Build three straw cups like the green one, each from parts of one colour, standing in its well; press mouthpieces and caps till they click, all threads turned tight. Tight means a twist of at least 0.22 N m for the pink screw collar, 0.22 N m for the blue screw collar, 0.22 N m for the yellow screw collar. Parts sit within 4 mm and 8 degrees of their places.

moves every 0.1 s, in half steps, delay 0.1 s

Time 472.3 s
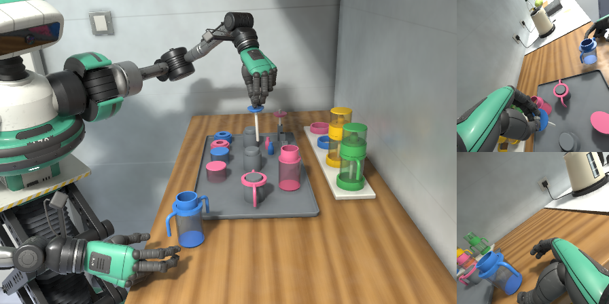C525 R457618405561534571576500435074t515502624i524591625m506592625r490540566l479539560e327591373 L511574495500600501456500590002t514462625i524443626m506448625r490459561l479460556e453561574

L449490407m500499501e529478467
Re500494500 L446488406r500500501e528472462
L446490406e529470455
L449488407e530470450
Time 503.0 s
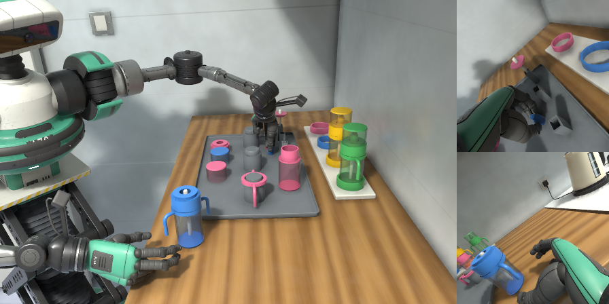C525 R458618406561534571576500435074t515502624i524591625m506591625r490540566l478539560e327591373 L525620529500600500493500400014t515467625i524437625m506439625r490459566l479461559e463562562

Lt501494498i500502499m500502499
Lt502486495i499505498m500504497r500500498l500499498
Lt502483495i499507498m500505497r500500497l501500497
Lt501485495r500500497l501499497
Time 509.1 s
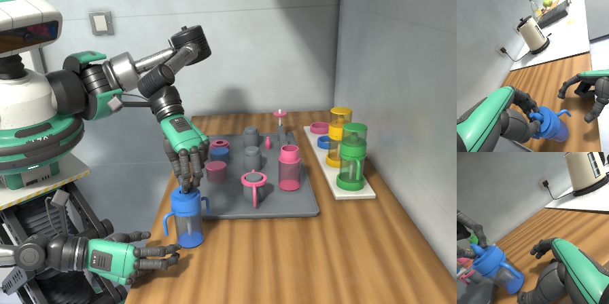C525 R458618406561534571576500435074t515502624i524591625m506591625r490540566l478539560e327592373 L472593424501600495439505579008t515463624i524437625m506441625r490457556l478458551e470540530

Lt500501500i500501500m500499500
Lt500501500i500499500
Lt500502500i500499500m500498500
L500502500t500502500i499498500m500498500
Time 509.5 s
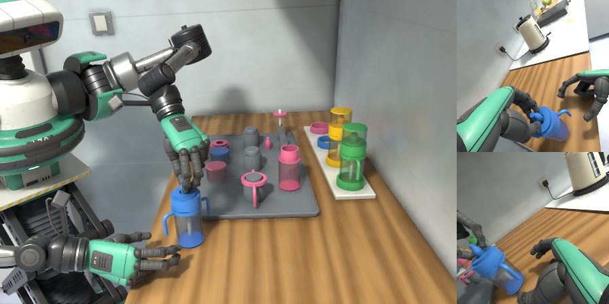C525 R458618406561534571576500435074t515502624i524591625m506591625r490540566l478539560e327592373 L472593424500600496439503579012t514465624i525436626m505440625r490457556l478458551e470539530

Lt500506500i499496500m500495500r500501501l500501501
Lt500506500i499495499m500494500r500503503l500500503
Li500498499m501496500r500502506l500501504
Lt501503500i500501500r500501504l501503504
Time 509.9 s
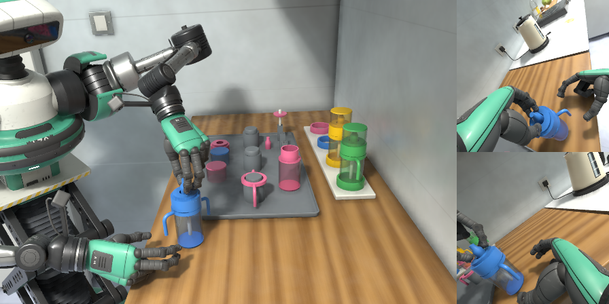C525 R458618406561534571576500435074t515502624i524591625m506591625r490540566l478539560e327592373 L472593424500600496439503579021t514470624i524432625m506435625r490459557l478459552e470539530

L500494500i500503500r500500503l501502505
L501466502r500500502
L501442510t500504500i500497500m500496500r500500502
L505454542500506500500t500509500i500491500m500491500r500500502l500500502
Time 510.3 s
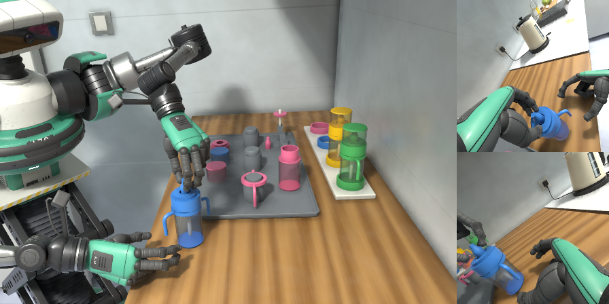C525 R458618406561534571576500435074t515502624i524591625m506591625r490540566l478539560e327592373 L472590424500600496439503579024t515473624i524433625m506434625r490460562l479461558e470539530

L513484578500514500500t500514500i500486500m500486500r500500502e489520583
L517510598502518499500t500517500i500484500m500484500r500500502
L516524602502516499500r500500502
L514532601502516499500m500494500
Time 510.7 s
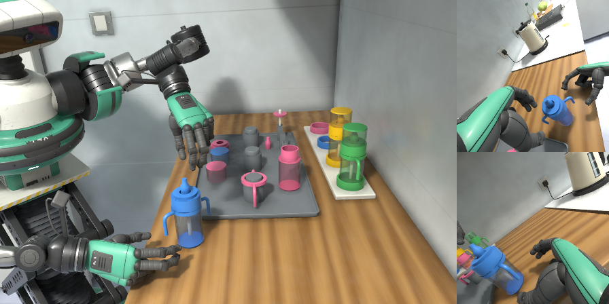C525 R458618406561534571576500435074t515502624i524591625m506591625r490540566l478539560e327592373 L474585438500600496446503584052t515486624i524419625m507419625r490460565l478461560e468542546

L514534601502518499500
L516534600502518499500
L516532602504516499500
L516532602504516501500
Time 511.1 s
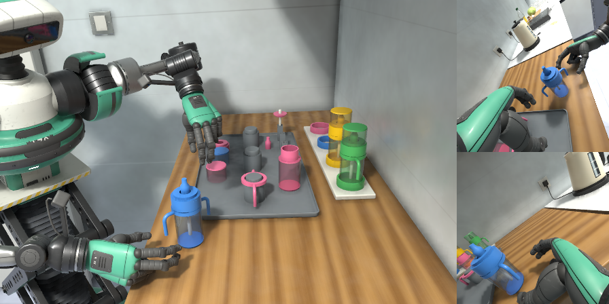C525 R458618406561534571576500435074t515502624i524591625m506591625r490540566l478539560e327592373 L477592460500600496457503590065t515493624i524414625m507414625r490460566l478461560e459557567

L516532602504516501500
L516532600502518499500e428564551
L514532601502518499500
L516532600502518499500
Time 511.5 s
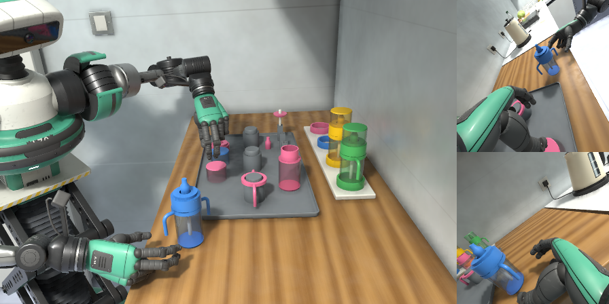C525 R458618406561534571576500435074t515502624i524591625m506591625r490540566l478539560e327592373 L480599482500600498469502595065t515493624i524414625m507414625r490460566l478461560e444571582

L516532602504516501500
L516532602504516501500e439538520
L515532598504518499500e449536510
L513526586504516499500
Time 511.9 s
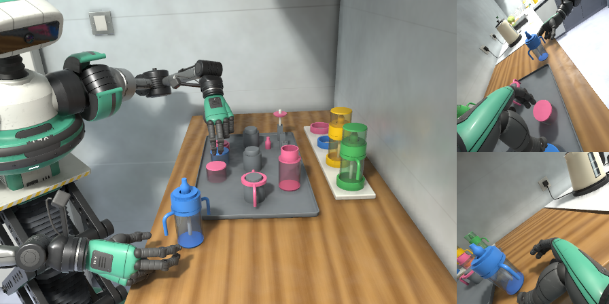C525 R458618406561534571576500435074t515502624i524591625m506591625r490540566l478539560e327592373 L483607503500600499481501598065t515493624i524414625m507414625r490460566l478461560e428581588

L510520568502512499500
L506512538
L502504514503502501500
hold
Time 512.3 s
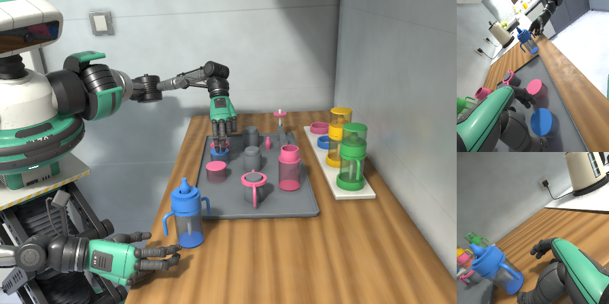C525 R458618406561534571576500435074t515502624i524591625m506591625r490540566l478539560e327592373 L485611518500600499490501599065t515493624i524414625m507414625r490460566l478461560e421585590

hold
L501514496
L502530493
L501536496
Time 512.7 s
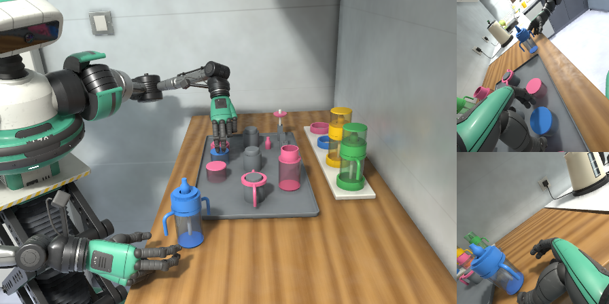C525 R458618406561534571576500435074t515502624i524591625m506591625r490540566l478539560e327592373 L485612518500600500490500599065t515493624i524414625m507414625r490460566l478461560e421585590

L502532499e495512497
L500520500e497512497
L500506500e496502501
hold
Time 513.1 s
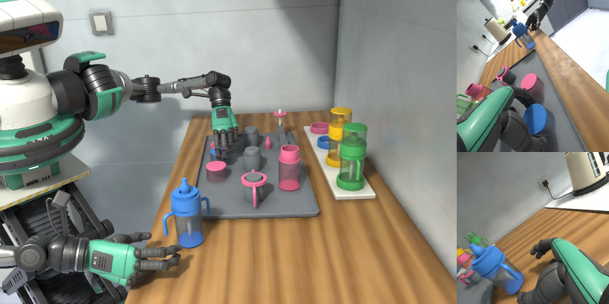C525 R458618406561534571576500435074t515502624i524591625m506591625r490540566l478539560e327592373 L486619517500600500490500599065t515493624i524414625m507414625r490460566l478461560e421586589

Lt500495500i500503500m500503500
Lt500490500i500509500m500508500
Lt500487500i500513500m500512500
Lt500497500i500502500m500501500
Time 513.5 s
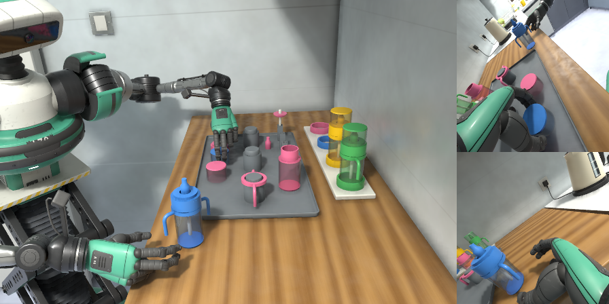C525 R458618406561534571576500435074t515502624i524591625m506591625r490540566l478539560e327592373 L486619517500600500490500599057t515489624i524417625m507417625r490460566l478461560e420586590

Lt501489499i499503500m500502499r500500498l501500498
Lt502479497i499507499m500505498r500500497
L500494500t502477496i499511499m499509498r500500497l501500497
L499468496m499510498r500500497
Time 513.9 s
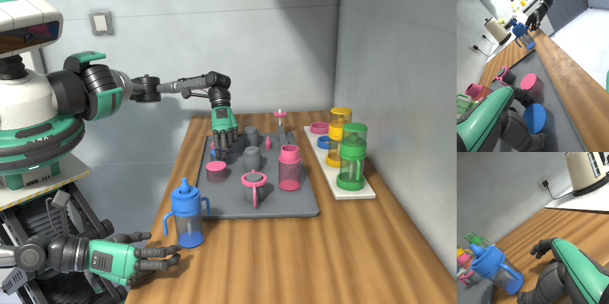C525 R458618406561534571576500435074t515502624i524591625m506591625r490540566l478539560e327592373 L486619517500600500490500599052t515486624i524419625m507419625r490460564l479461558e420586590

L499440490t501477496i498514498m500512498r500500497l501500497
L494428468500494500500r500500497e528488495
L489428440500486500500r500500497l500500498e539484491
L489442420500482500500t502477496r500499497l500500498e549476488
